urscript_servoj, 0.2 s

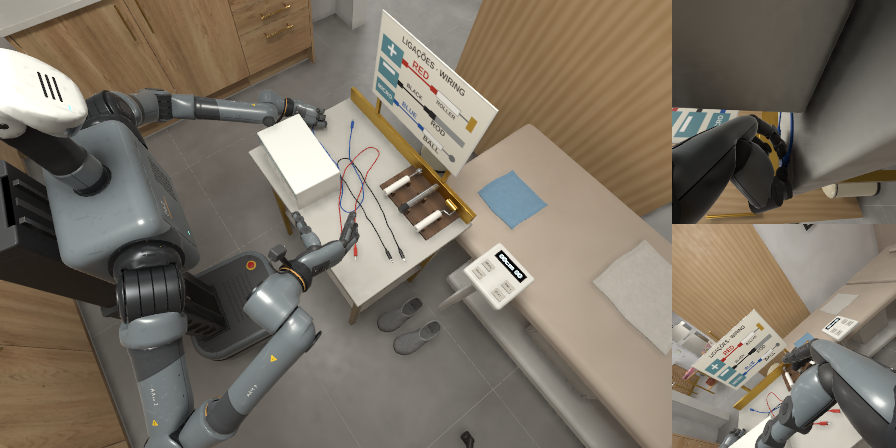R joints -29 53 42 140 -91 53 -104, 408 -219 1186, 36 88 -32, 87 -44 -22, 96, tips 17 -13 122, 29 106 123, 6 107 125, -18 107 121. L joints 12 49 -32 87 59 -8 -61, 662 326 805, 73 21 -65, -44 87 -22, 0, tips 15 -35 107, 25 -57 107, 6 -45 63, -14 -43 57. Torso joints 682. Base. Camera 293 -487 1827, 19 35 -92, 88 -47 0
servoj([-0.5049, 0.9179, 0.7391, 2.4502, -1.5830, 0.9303, -1.8156]) # right
rq_move(0) # right
set_thumb([0.017, -0.013, 0.122]) # right
set_index([0.029, 0.106, 0.123]) # right
set_middle([0.006, 0.107, 0.125]) # right
set_ring([-0.018, 0.107, 0.121]) # right
servoj([0.2178, 0.8562, -0.5581, 1.5119, 1.0251, -0.1414, -1.0722]) # left
rq_move(255) # left
set_thumb([0.015, -0.035, 0.107]) # left
set_index([0.025, -0.057, 0.107]) # left
set_middle([0.006, -0.045, 0.063]) # left
set_ring([-0.014, -0.043, 0.057]) # left
set_torso([0.682])
set_base([0.000, 0.000, 0.0000])

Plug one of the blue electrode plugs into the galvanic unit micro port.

servoj([-0.5039, 0.9195, 0.7427, 2.4515, -1.5818, 0.9322, -1.8124]) # right
servoj([0.2149, 0.9043, -0.5735, 1.5398, 0.9847, -0.1337, -0.9955]) # left
set_thumb([0.020, -0.048, 0.100]) # left
set_index([0.024, -0.045, 0.101]) # left
set_ring([-0.013, -0.042, 0.057]) # left
set_torso([0.681])
set_base([0.000, 0.000, 0.0003])
